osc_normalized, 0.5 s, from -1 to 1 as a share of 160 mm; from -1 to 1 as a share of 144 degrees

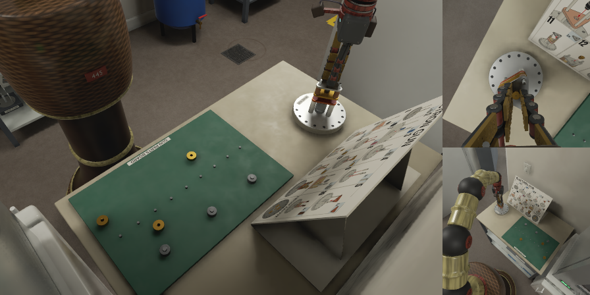R 656 429 146, 0 -1 -100, 56 -83 0, 12. Base. Camera 935 -236 666, -45 44 -78, 68 73 2

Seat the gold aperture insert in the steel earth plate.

[0.002, 0.002, -0.003, 0.000, 0.000, 0.000, 0.59, 0.000, 0.000, 0.000]
